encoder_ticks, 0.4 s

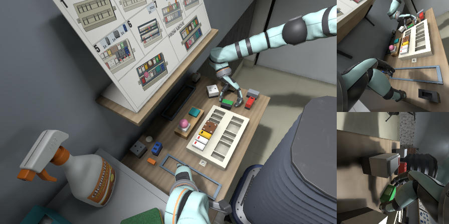R joints 51 29 -58 48 148 -120 -140, 418 -134 15, -7 66 -74, -99 -10 0, 54, tips 13 6 105, 18 73 105, 3 73 105. L joints 53 92 -84 123 70 -21 17, 373 294 121, 0 -1 -100, -71 71 0, 54, tips 13 -6 104, 18 -73 105, 3 -73 105. Torso joints 290. Base. Camera 269 408 671, 43 -44 -79, -82 -56 -14
2632,2376,1386,2599,3731,688,453,54,13,6,105,18,73,105,3,73,105,2651,3090,1092,3447,2842,1815,2237,54,13,-6,104,18,-73,105,3,-73,105,290,0,0,2048

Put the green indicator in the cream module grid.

2632,2376,1386,2599,3730,689,453,45,13,10,105,18,68,105,3,68,105,2651,3090,1092,3447,2842,1815,2237,54,13,-5,104,18,-73,105,3,-73,105,290,0,0,2048
